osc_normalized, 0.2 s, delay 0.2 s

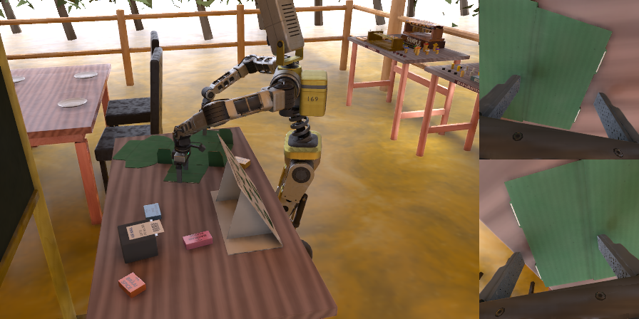R 499 -274 23, 9 5 -100, -4 100 5, 100. L 484 241 24, 9 -5 -99, -3 100 -5, 100. Base. Camera -50 1798 906, 16 -88 -45, -99 -17 -2

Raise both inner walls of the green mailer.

[0.000, 0.000, 0.000, 0.000, 0.000, 0.000, -0.81, 0.003, 0.001, -0.001, 0.000, 0.000, 0.000, -0.82, 0.000, 0.000, 0.000]
